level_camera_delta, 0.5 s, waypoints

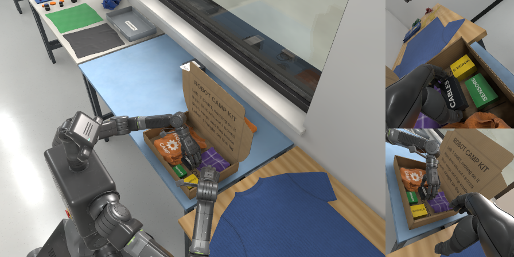R 51 1153 757, -6 98 21, 20 -20 96, 84, tips 15 -3 124, 21 97 126, 4 96 125, -13 97 122, -28 98 106. L -12 1324 998, 1 100 -9, -58 8 81, 70, tips 15 -7 124, 21 -91 125, 4 -92 125, -13 -88 122, -27 -89 109. Base. Camera 1385, 0 74 68, 100 -1 0

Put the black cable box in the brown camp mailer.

R500500500500500500499t500501500m500500500r500500500l500500500 L500532500500500500485t500485499i500511501m500505500r500500500l500499499 B500500500
